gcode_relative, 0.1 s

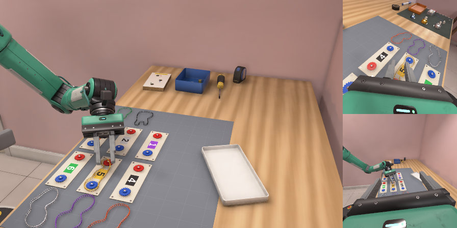R 645 -190 318, 4 99 -12, 98 -2 21, 110. L 612 129 47, 45 -68 -57, -83 -55 1, 26. Camera 1017 -406 546, -33 81 -49, 92 38 1

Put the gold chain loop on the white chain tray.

T2 G91 G1 X0.3 Y-0.6 Z-1.0 A0.2 B0.0 C0.3 S25.8
